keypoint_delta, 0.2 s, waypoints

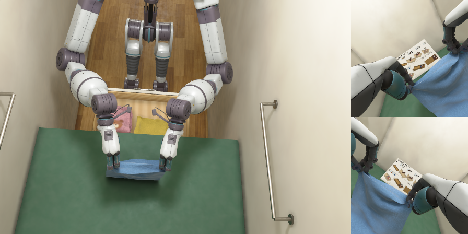R -110 1343 468, 5 94 -34, 12 -35 -93, 0, tips 22 62 149, 30 75 153, 6 74 153. L 101 1344 463, -5 94 -34, 10 35 93, 0, tips 22 -54 151, 31 -70 154, 6 -65 152. Base. Camera 2385, 10 88 46, 99 -11 0

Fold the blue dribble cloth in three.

R500506491500500500500500500t502512494i500490497m501495498 L498506493502502504501499496t502483493i499517493m501503499 B500500500
